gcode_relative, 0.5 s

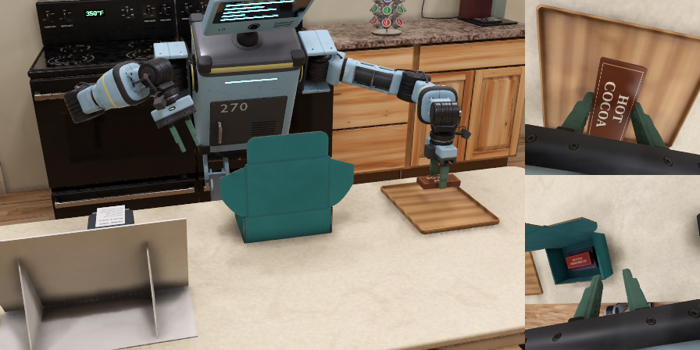R 520 -236 998, 26 33 -91, 0 -94 -34, 31. L 543 491 820, 0 1 -100, 100 -4 0, 54. Base. Camera 2013 -328 1559, -90 17 -40, 20 98 -3

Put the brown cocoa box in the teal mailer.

T2 G91 G1 X6.6 Y-135.4 Z40.8 A0.0 B-0.2 C1.8 S50.1
